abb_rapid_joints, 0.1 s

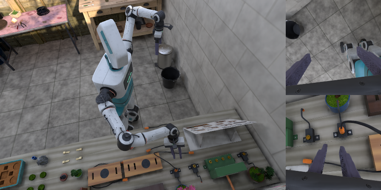R joints 95 50 -113 89 -116 73 -50, 578 -406 109, 30 -37 -88, -95 -18 -25, 34. L joints 0 129 33 109 -41 101 -144, 309 314 441, 0 0 -100, 0 -100 0, 128. Torso joints 397. Base. Camera 464 -700 1273, -17 54 -83, 97 23 -6
T_ROB_R: MoveAbsJ [95.0,50.0,-112.8,88.8,-116.3,73.0,-50.5], vmax, fine, tool0;
T_ROB_R: g_MoveTo 33.8;
T_ROB_L: MoveAbsJ [0.5,129.4,32.6,108.8,-41.2,101.3,-144.2], vmax, fine, tool0;
T_ROB_L: g_MoveTo 128.0;
Set_torso [396.6];
Set_base [0.0,0.0,0.0];

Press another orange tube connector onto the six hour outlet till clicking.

T_ROB_R: MoveAbsJ [94.2,55.8,-108.0,89.4,-108.3,66.0,-53.6], vmax, fine, tool0;
